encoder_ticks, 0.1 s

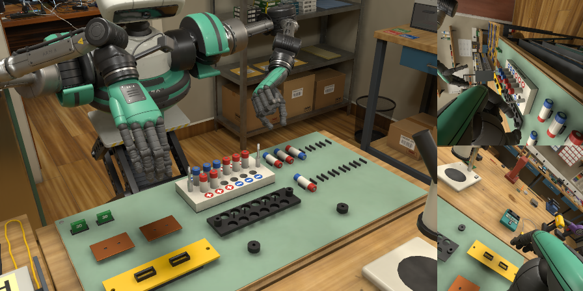R joints 120 50 -85 100 78 -83 49, 572 -176 1091, 0 0 -100, 100 2 0, 96, tips 15 -12 123, 21 106 124, 4 106 125, -13 107 122, -28 104 102. L joints 67 100 -49 139 114 -39 -77, 430 210 997, 68 -5 -73, 8 100 2, 11, tips 15 -29 124, 15 -66 126, 6 -44 74, -10 -40 65, -21 -39 59. Torso joints 195. Base. Camera 1207 -392 1475, -76 43 -49, 50 87 -3
3411,2618,1086,3190,2933,1099,2610,96,15,-12,123,21,106,124,4,106,125,-13,107,122,-28,104,102,2815,3186,1486,3624,3349,1604,1176,11,15,-29,124,15,-66,126,6,-44,74,-10,-40,65,-21,-39,59,195,0,0,2048

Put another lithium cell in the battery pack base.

3411,2616,1086,3188,2932,1099,2610,96,15,-12,123,21,106,124,4,106,125,-13,107,122,-28,104,102,2800,3294,1372,3654,3394,1739,1053,11,15,-29,124,15,-65,126,6,-44,73,-10,-40,65,-22,-39,59,195,0,0,2048
